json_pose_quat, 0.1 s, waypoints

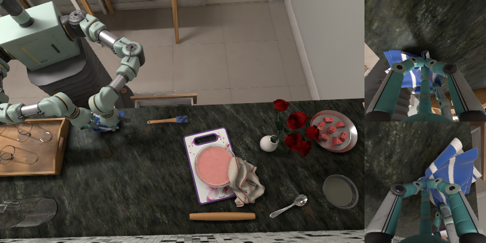R 520 84 955, 8 12 -99, -16 98 10, 3, tips 0 -8 147, 9 6 146, -9 5 148. L 557 180 953, -3 -14 -99, 99 -12 -1, 1, tips 0 7 147, 9 -6 147, -8 -5 147. Base. Camera 1025 393 1899, -34 11 -93, 39 92 -4
{"right": {"position": [0.520, 0.084, 0.955], "rotation": [0.044, -0.075, 0.995, 0.056], "gripper": 0.003, "thumb": [0.000, -0.008, 0.147], "index": [0.009, 0.006, 0.146], "middle": [-0.009, 0.005, 0.148]}, "left": {"position": [0.557, 0.180, 0.953], "rotation": [0.042, 0.745, 0.663, -0.058], "gripper": 0.001, "thumb": [0.000, 0.007, 0.147], "index": [0.009, -0.006, 0.147], "middle": [-0.008, -0.005, 0.147]}, "base": [0.000, 0.000, 0.000]}

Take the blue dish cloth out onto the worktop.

{"right": {"position": [0.577, 0.060, 0.938], "rotation": [0.062, -0.076, 0.994, 0.048], "gripper": 0.033, "thumb": [0.000, 0.018, 0.129], "index": [-0.022, -0.013, 0.120], "middle": [0.027, -0.015, 0.118]}, "left": {"position": [0.615, 0.156, 0.937], "rotation": [0.063, 0.745, 0.662, -0.045], "gripper": 0.034, "thumb": [0.000, -0.020, 0.129], "index": [-0.024, 0.014, 0.120], "middle": [0.024, 0.014, 0.120]}}
